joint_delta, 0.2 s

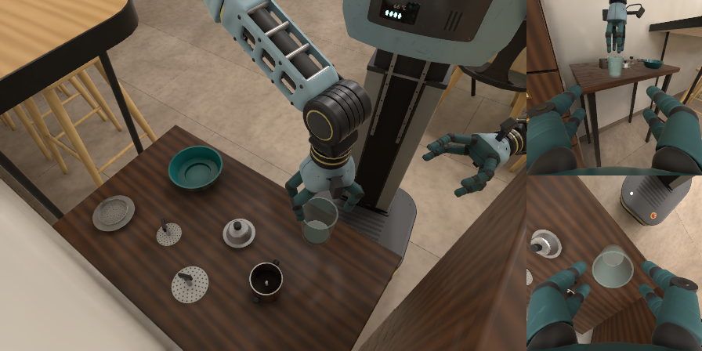R joints 108 19 -118 96 -74 68 121, 454 -43 118, 0 0 -100, -62 78 0, 72, tips 19 -44 131, 19 44 131, -19 44 131, -19 -44 131. L joints 19 80 -112 128 66 63 47, 230 154 65, 76 -64 -8, -64 -77 2, 85, tips 19 51 131, 19 -51 131, -19 -51 131, -19 51 131. Torso joints 742. Base. Camera 790 40 654, -51 -31 -80, -46 89 -5

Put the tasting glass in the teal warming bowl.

R491497497489494496479499t500500500i500500500m500500500r500500500 L500499500499499501501501t500500500i500500500m500500500r500500500 B500500500
